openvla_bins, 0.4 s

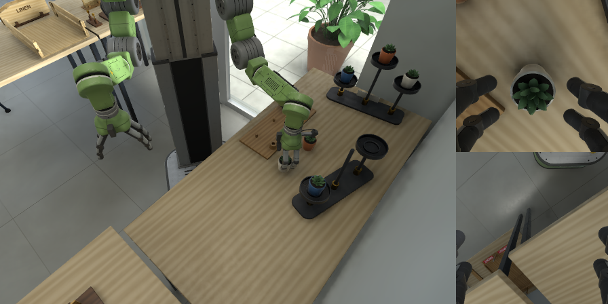R -319 -16 898, 2 62 79, 97 -19 12, 126, tips 18 -74 147, 18 74 147, -18 74 147, -18 -74 147. L 214 18 1069, 2 62 79, 6 79 -62, 68, tips 18 41 146, 18 -42 146, -18 -42 146, -18 42 147. Base. Camera 930, -2 -62 -79

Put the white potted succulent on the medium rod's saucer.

128 128 128 128 128 128 255 128 128 128 128 128 128 128 128 128 128 128 128 128 138 140 128 128 128 119 128 126 128 128 132 128 128 132 128 128 124 128 128 128 128
